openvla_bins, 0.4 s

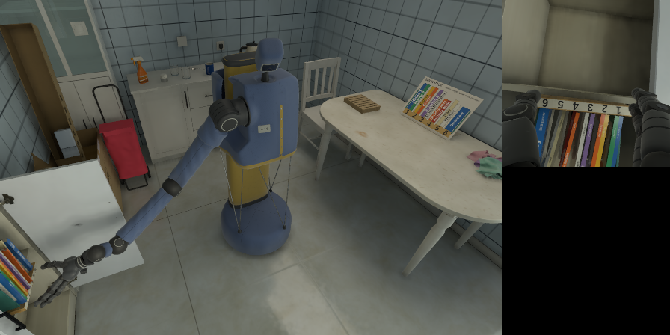R -947 530 1216, -87 49 -9, 42 63 -65, 152, tips 0 -92 176, 15 90 178, -15 91 178. Base. Camera 1754, 1 -77 -64

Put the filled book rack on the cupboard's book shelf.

149 111 114 97 122 145 255 128 128 128 128 128 128 128 128 128 128 128 128
